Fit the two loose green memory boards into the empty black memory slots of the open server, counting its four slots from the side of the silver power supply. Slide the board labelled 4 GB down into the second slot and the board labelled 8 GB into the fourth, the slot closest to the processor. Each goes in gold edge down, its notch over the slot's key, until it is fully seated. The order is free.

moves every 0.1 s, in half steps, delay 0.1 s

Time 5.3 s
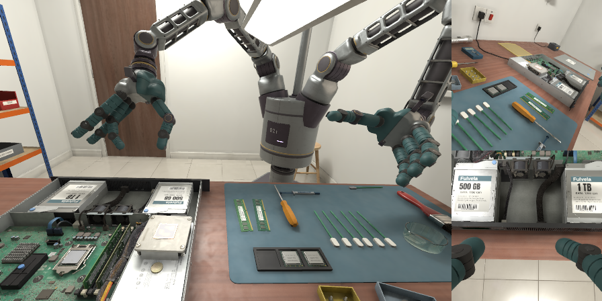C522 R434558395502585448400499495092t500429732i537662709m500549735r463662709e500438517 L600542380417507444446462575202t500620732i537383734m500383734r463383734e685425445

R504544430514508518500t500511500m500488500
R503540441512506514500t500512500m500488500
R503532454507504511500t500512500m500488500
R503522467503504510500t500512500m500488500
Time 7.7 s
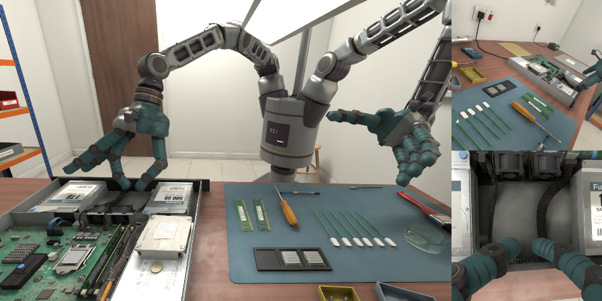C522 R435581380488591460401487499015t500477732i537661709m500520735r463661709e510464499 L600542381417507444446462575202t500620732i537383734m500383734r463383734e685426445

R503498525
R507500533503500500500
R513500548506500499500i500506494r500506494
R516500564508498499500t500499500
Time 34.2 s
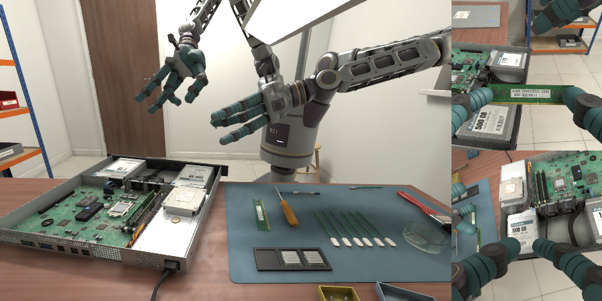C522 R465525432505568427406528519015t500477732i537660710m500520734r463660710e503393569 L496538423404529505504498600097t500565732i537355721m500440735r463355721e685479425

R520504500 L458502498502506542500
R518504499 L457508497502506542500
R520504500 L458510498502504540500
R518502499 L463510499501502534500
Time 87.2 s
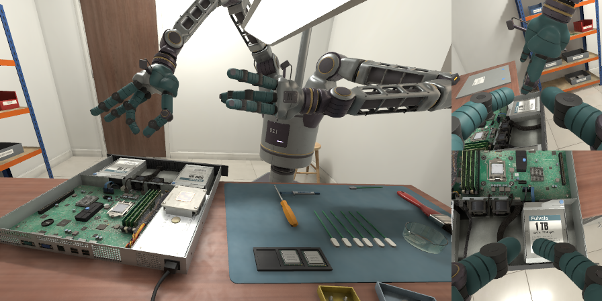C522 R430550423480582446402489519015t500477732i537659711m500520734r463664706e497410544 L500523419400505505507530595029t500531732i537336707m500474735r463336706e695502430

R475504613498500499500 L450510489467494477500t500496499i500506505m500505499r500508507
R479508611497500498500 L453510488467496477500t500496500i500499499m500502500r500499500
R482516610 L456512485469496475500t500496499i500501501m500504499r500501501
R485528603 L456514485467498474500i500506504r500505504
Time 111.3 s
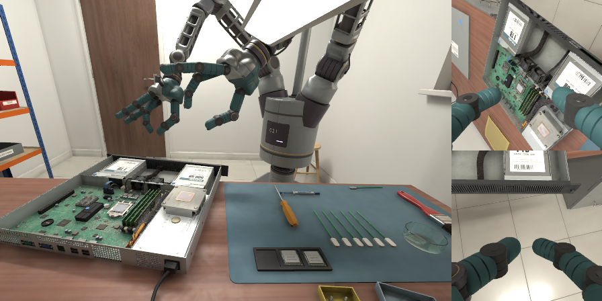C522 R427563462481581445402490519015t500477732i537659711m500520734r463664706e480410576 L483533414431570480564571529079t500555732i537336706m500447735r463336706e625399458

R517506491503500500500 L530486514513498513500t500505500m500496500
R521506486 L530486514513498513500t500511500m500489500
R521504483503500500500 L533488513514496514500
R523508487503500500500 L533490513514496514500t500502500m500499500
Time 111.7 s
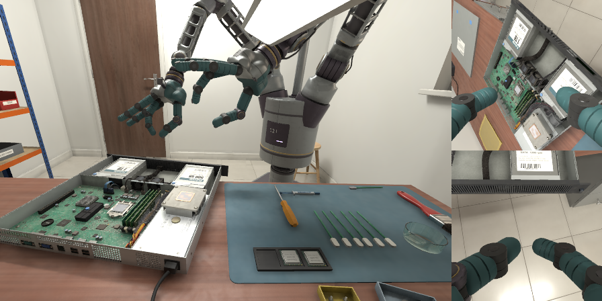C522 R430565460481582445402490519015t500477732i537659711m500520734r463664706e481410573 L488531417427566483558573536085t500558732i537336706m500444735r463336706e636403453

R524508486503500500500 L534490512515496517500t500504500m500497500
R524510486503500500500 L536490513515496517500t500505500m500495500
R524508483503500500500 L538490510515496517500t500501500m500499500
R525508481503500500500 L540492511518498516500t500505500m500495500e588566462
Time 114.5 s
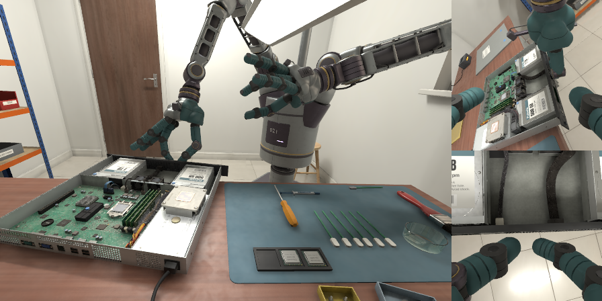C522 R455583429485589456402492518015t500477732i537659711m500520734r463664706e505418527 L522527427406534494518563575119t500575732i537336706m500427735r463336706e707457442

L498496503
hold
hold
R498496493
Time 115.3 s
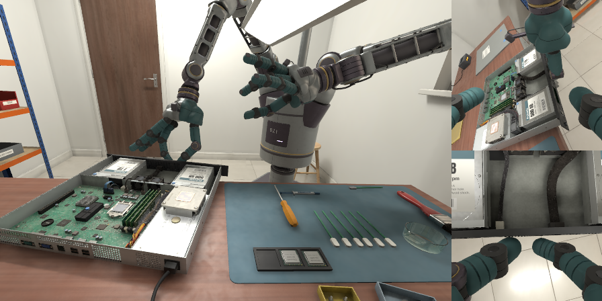C522 R455583428486589457402493517014t500478731i537659711m500520734r463664706e506420525 L521527427406534494518563575119t500575732i537336706m500427735r463336706e706457442

R487496462496500502500
R480496451495498503500
R471494439493498505500
R470496425492498504500t500499501
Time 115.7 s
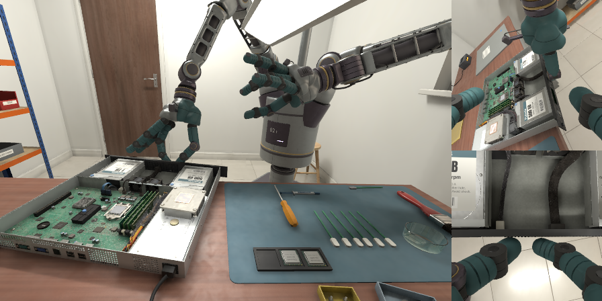C522 R453583424488590457401493513015t500477731i537659711m500520734r463664706e506422523 L522527427406534494518563575119t500575732i537336706m500427735r463336706e706457442

R474496433493498502500t500500501
R473496441493496502500 L501496506
R470496441492496504500t500499502
R470496438492496504500
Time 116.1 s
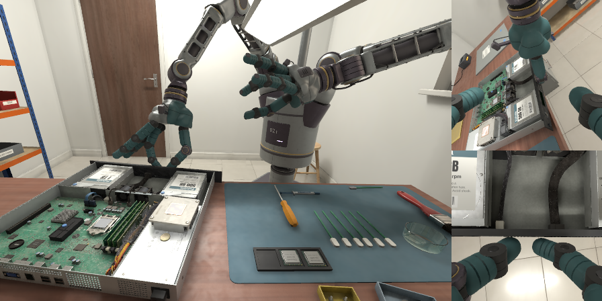C522 R447583411491589456400494507015t500477732i537659711m500520734r463664706e504431517 L522527427406534494518563575119t500575732i537336706m500427735r463336706e706457442

R470496435492498504500
R472498435492498504500
R472498435492498504500t500501500
R474498439492498504500t500502500
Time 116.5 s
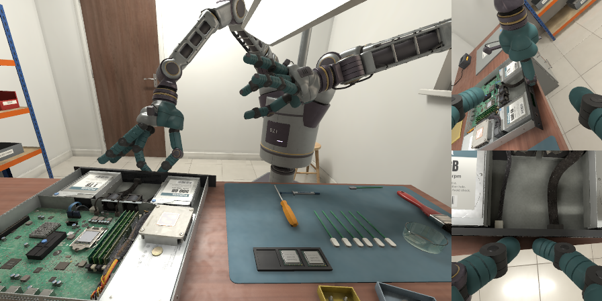C522 R442583401493589455400494502016t500476733i537659711m500520734r463664706e502440513 L521527427406535494518563575119t500575732i537336706m500427735r463336706e706456442

R478498444492498504500
R482498452492500504500
R485496460492500504500t500502499
R490496467
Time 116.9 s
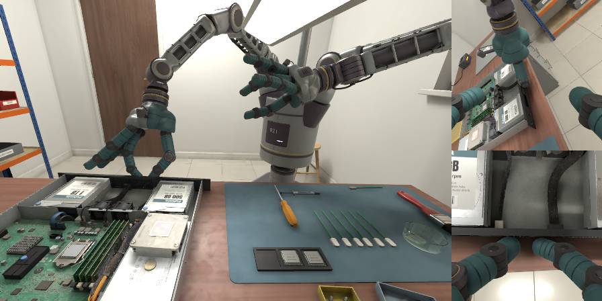C522 R438583394495589454400494499016t500476733i537659711m500520734r463664706e500447511 L521527427406534494518563575119t500575732i537336706m500427735r463336706e706456442

R493496474t500502499
R496496479493504502500
hold
hold
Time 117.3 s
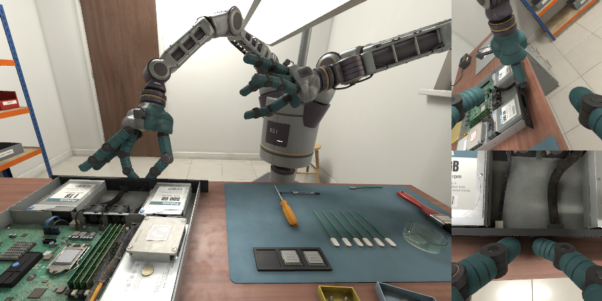C522 R437583392495588453400493498015t500477732i537659711m500520734r463664706e499450510 L521527427406534494518563575119t500575732i537336706m500427735r463336706e707457442

hold
Rt500502499
R499490502t500501499m500501500
R498482522t500501500
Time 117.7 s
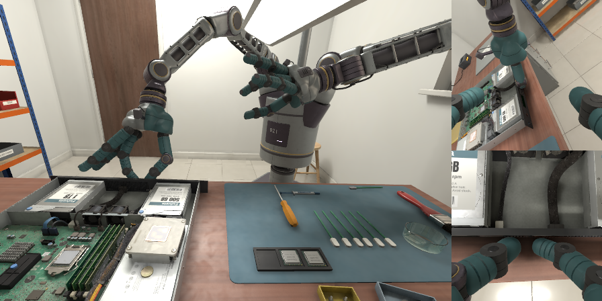C522 R437583391495588452400493498015t500477732i537659711m500520734r463664706e499450510 L521527427406534494518563575119t500575732i537336706m500427735r463336706e707457442

R497470549t500495500m500506500
R493460573496502499500t500494500
R488450580491500498500t500494500m500505500
R485446580487500497500t500491500m500508500 L499496504
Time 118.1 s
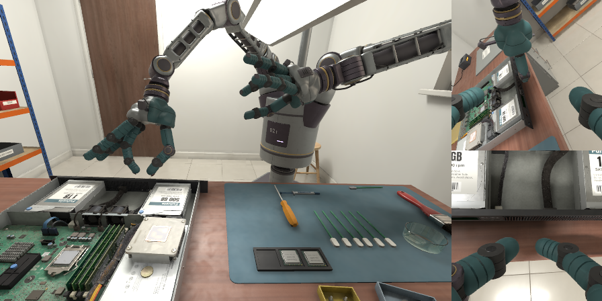C522 R436576403492585448400491500025t500473731i537659711m500526734r463664706e495435522 L521527427406534494518563575119t500575732i537336706m500427735r463336706e707457442

R483442576485498496500t500494500m500504500
R482440575485498496500t500491500m500509500
R480438571485498496500t500496500m500504500
R480440571484498495500t500492500m500508500
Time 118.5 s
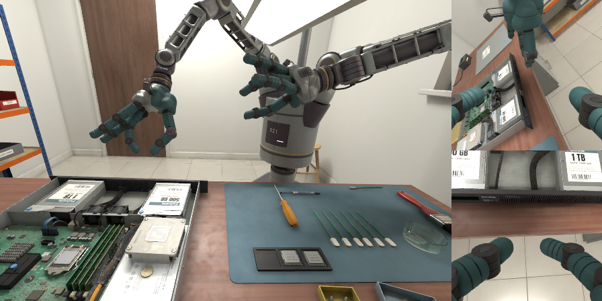C522 R432564417492579439400491501041t500464732i537659711m500534734r463664706e484423544 L521527427406534494518563575119t500575732i537336706m500427735r463336706e707457442

R481442566484498495500t500496500m500504500
R482448562485498493500t500491500m500508500
R487456549487498494500t500495500m500504500
R489466537489498494500t500491500m500508500
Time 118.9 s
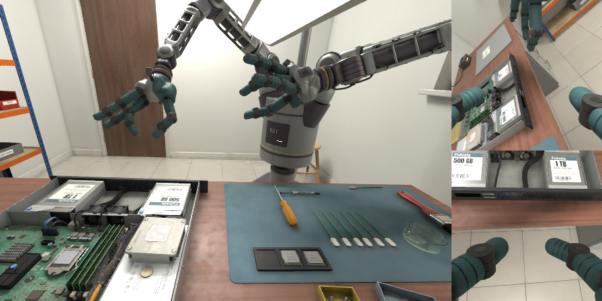C522 R429554428492573432400492502053t500458732i537659711m500540734r463664706e477420562 L521527427406534494518563575119t500575732i537336706m500427735r463336706e707457442

R493476525492498497500t500488500m500511500
Rt500484500m500516500
Rt500482500m500517500
Rt500487500
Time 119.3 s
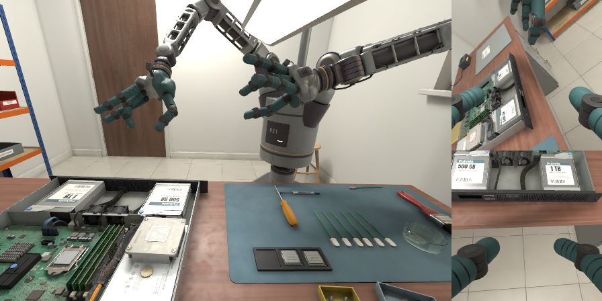C522 R428550432494571429400493502086t500442732i537659711m500556735r463664706e473420572 L521527427406534494519563575119t500575732i537336706m500427735r463336706e707457442

hold
hold
R500496503
R499496504
hold
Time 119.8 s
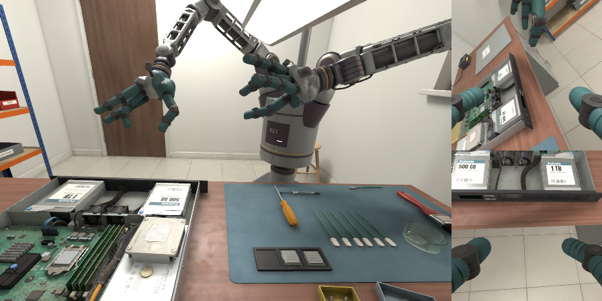C522 R428550432494571429400494502099t500435732i537659711m500562735r463664706e473420573 L521527427406534494518563575119t500575732i537336706m500427735r463336706e707457442

hold
hold
hold
hold
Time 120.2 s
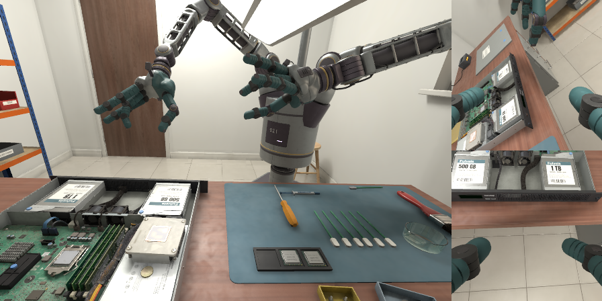C522 R427550432494570429400494502099t500435732i537659711m500562735r463664706e473420573 L521527427406534494518563575119t500575732i537336706m500427735r463336706e707457442

hold
hold
hold
hold
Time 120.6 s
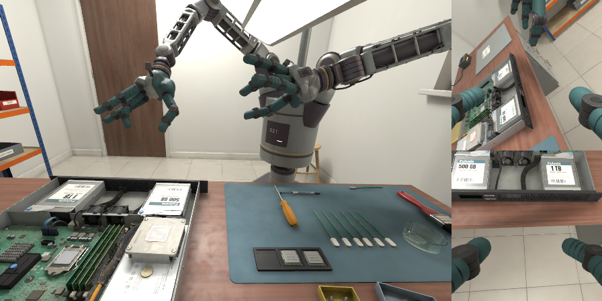C522 R428550432494571429400494502099t500435732i537659711m500562735r463664706e473420573 L521527427406534494518563575119t500575732i537336706m500427735r463336706e707457442

done
